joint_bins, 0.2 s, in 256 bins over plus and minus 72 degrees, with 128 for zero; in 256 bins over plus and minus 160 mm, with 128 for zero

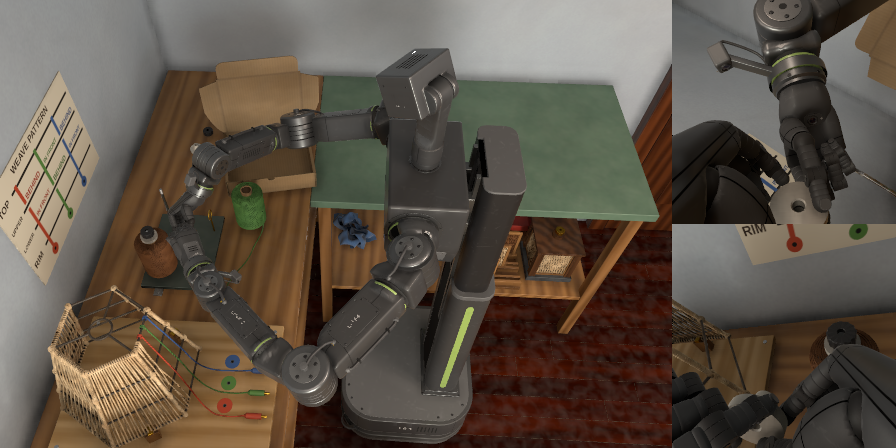R joints 69 14 -58 80 62 -66 89, 607 88 228, -16 78 -60, 91 -12 -40, 1, tips 14 27 104, 14 42 105, 6 38 53, -9 36 47, -18 35 43. L joints 74 56 -83 101 -7 9 69, 603 105 249, 59 -51 -63, -19 67 -72, 31, tips 13 -8 105, 13 -66 105, 5 -37 63, -8 -34 56, -18 -33 50. Torso joints 711. Base. Camera 182 884 1358, 4 -61 -79, -100 -7 0

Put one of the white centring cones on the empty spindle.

128 128 128 128 128 128 128 0 128 128 128 128 128 128 128 128 128 128 128 128 128 128 128 128 128 128 128 128 128 128 79 128 126 128 128 131 128 128 128 128 128 128 128 128 128 128 128 128 128 128
